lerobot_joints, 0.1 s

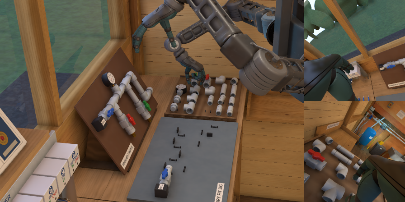R joints 78 83 -101 96 106 -99 -149, 327 -495 93, 1 1 -100, -94 34 0, 27, tips 15 17 124, 15 76 125, 6 43 74, -10 40 66. L joints 111 34 -69 88 -104 101 -130, 566 143 553, 0 0 -100, -100 0 0, 96, tips 15 12 123, 21 -106 124, 4 -106 125, -13 -107 122. Torso joints 630. Base. Camera 686 1536 1107, -6 -88 -47, -99 10 -5
{"right_j1.pos": 78.2, "right_j2.pos": 83.1, "right_j3.pos": -100.7, "right_j4.pos": 96.0, "right_j5.pos": 106.2, "right_j6.pos": -98.9, "right_j7.pos": -148.6, "right_grip.pos": 28, "right_thumb_x.pos": 15.0, "right_thumb_y.pos": 17.3, "right_thumb_z.pos": 124.3, "right_index_x.pos": 15.3, "right_index_y.pos": 75.8, "right_index_z.pos": 125.1, "right_middle_x.pos": 6.1, "right_middle_y.pos": 43.4, "right_middle_z.pos": 74.1, "right_ring_x.pos": -10.2, "right_ring_y.pos": 39.9, "right_ring_z.pos": 65.6, "left_j1.pos": 111.0, "left_j2.pos": 34.0, "left_j3.pos": -69.5, "left_j4.pos": 88.1, "left_j5.pos": -103.8, "left_j6.pos": 100.7, "left_j7.pos": -129.5, "left_grip.pos": 100, "left_thumb_x.pos": 15.1, "left_thumb_y.pos": 12.0, "left_thumb_z.pos": 123.1, "left_index_x.pos": 21.1, "left_index_y.pos": -105.6, "left_index_z.pos": 124.2, "left_middle_x.pos": 4.0, "left_middle_y.pos": -106.2, "left_middle_z.pos": 125.3, "left_ring_x.pos": -12.6, "left_ring_y.pos": -106.9, "left_ring_z.pos": 121.5, "t1.pos": 629.7, "forward.pos": 0.0, "left.pos": 0.0, "turn_left.pos": 0.0}

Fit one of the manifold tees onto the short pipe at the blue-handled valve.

{"right_j1.pos": 78.3, "right_j2.pos": 82.4, "right_j3.pos": -102.5, "right_j4.pos": 95.2, "right_j5.pos": 104.9, "right_j6.pos": -97.8, "right_j7.pos": -150.1, "right_grip.pos": 29, "right_thumb_x.pos": 14.8, "right_thumb_y.pos": 17.4, "right_thumb_z.pos": 124.3, "right_index_x.pos": 15.3, "right_index_y.pos": 75.8, "right_index_z.pos": 125.1, "right_middle_x.pos": 5.8, "right_middle_y.pos": 43.7, "right_middle_z.pos": 73.4, "right_ring_x.pos": -10.2, "right_ring_y.pos": 40.1, "right_ring_z.pos": 65.3, "left_j1.pos": 111.0, "left_j2.pos": 34.0, "left_j3.pos": -69.5, "left_j4.pos": 88.2, "left_j5.pos": -103.8, "left_j6.pos": 100.7, "left_j7.pos": -129.5, "left_grip.pos": 100, "left_thumb_x.pos": 15.0, "left_thumb_y.pos": 11.9, "left_thumb_z.pos": 123.1, "left_index_x.pos": 21.1, "left_index_y.pos": -105.6, "left_index_z.pos": 124.2, "left_middle_x.pos": 4.0, "left_middle_y.pos": -106.2, "left_middle_z.pos": 125.3, "left_ring_x.pos": -12.6, "left_ring_y.pos": -106.9, "left_ring_z.pos": 121.5, "t1.pos": 630.2, "forward.pos": 0.1, "left.pos": 0.2, "turn_left.pos": 0.0}
